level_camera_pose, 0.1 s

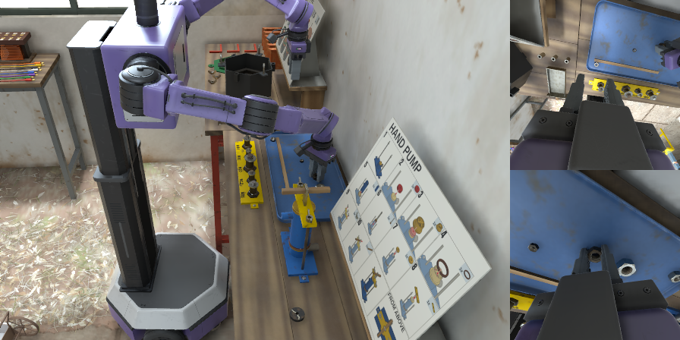R 227 913 1140, 0 100 0, 67 0 -74, 23. L 149 661 1384, 0 100 0, 9 0 -100, 36. Base. Camera 931, 1 62 79, 100 -2 0
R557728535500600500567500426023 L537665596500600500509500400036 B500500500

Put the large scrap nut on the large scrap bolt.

R556726534500600500573500432000
